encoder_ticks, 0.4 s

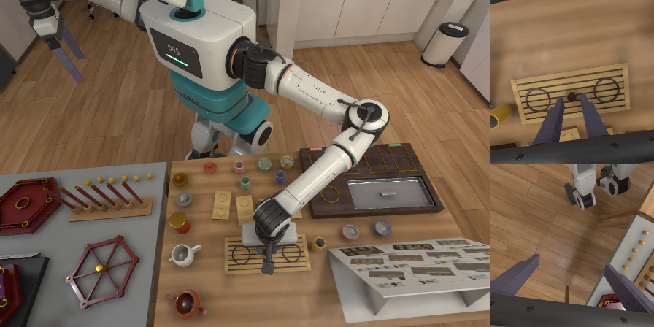R joints 130 73 -97 120 -63 111 -98, 324 -326 300, 0 0 -100, 51 86 0, 128. L joints 95 90 -107 102 -93 78 54, 360 507 50, 0 0 -100, 66 -75 0, 32. Torso joints 309. Base. Camera 525 590 783, -41 -37 -83, -63 78 -3
3533,2875,940,3408,1331,3306,929,128,3134,3072,827,3211,995,2940,2657,32,309,0,0,2048

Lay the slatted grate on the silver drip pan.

3533,2875,940,3408,1331,3306,929,128,3129,3071,825,3207,995,2933,2655,32,309,0,0,2048
